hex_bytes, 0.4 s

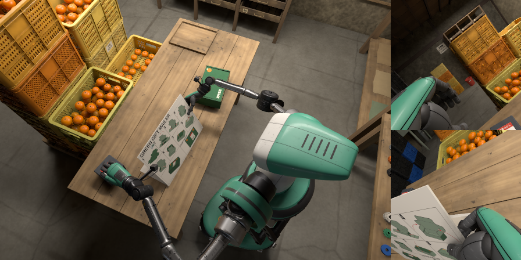R -33 1252 754, -20 37 -91, -78 50 38, 0, tips 15 38 124, 21 51 125, 5 51 124, -12 50 122, -27 50 110. L -332 1044 344, -44 85 31, 69 53 -48, 36, tips 15 -21 125, 21 -72 126, 4 -73 125, -12 -73 122, -27 -75 109. Base. Camera 1409, 1 89 46, 100 -1 0

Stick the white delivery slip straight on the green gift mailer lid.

735801658800800800FFF8008008008008008008008008007F480980A8008008008008008008008008009F1800800800800800800800800800800800800800800800800800800
